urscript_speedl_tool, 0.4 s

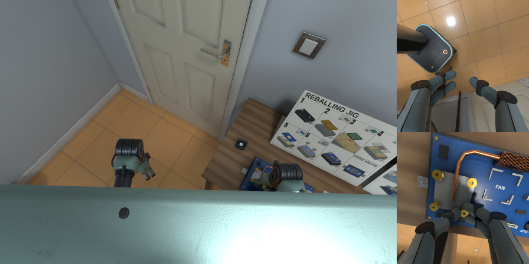R 283 825 137, 0 100 0, 96 0 -28, 4, tips 0 -12 145, 12 9 146, -12 10 146. L -224 790 200, -3 100 -3, -62 1 78, 24, tips 0 21 145, 12 -20 147, -12 -20 146. Base. Camera 872, 0 90 44, 100 0 0

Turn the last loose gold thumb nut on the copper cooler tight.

speedl(in_tool([0.004, 0.003, 0.000, 0.00, -0.01, 2.09]), a=5) # right
rq_move(255) # right
set_thumb([0.000, 0.003, -0.001]) # right
set_index([0.000, 0.000, 0.000]) # right
set_middle([0.000, 0.000, 0.000]) # right
speedl(in_tool([0.000, 0.000, 0.000, 0.00, 0.00, 0.00]), a=5) # left
rq_move(207) # left
set_thumb([0.000, 0.000, 0.000]) # left
set_index([0.000, 0.000, 0.000]) # left
set_middle([0.000, 0.000, 0.000]) # left
set_base([0.000, 0.000, 0.000])
